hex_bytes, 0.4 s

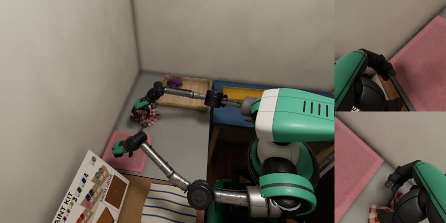R -149 919 821, 2 100 -1, -100 2 5, 40, tips 15 19 124, 23 75 125, 6 75 125, -10 40 66, -22 39 60. L -217 927 572, 1 100 1, 94 0 -35, 40, tips 15 -20 124, 24 -75 125, 6 -75 125, -10 -40 66, -21 -39 59. Base. Camera 1861, 0 73 68, 100 0 0

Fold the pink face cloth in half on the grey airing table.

A039268517EA8067B494580080080080080080080080080080080080080080080080080080080080080094F800800800800800800800800800800800800800800800800800800
